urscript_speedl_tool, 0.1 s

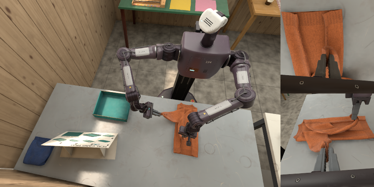R 108 1075 403, 82 56 -11, -13 0 -99, 6. L 285 1127 256, -3 100 -2, -95 -2 32, 6. Base. Camera 1231, -2 88 47, 100 3 0

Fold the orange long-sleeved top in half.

speedl(in_tool([0.000, 0.000, 0.000, 0.00, 0.00, 0.00]), a=5) # right
rq_move(246) # right
speedl(in_tool([0.037, -0.068, 0.056, 0.02, -0.04, -0.27]), a=5) # left
rq_move(245) # left
set_base([0.000, 0.000, 0.00])
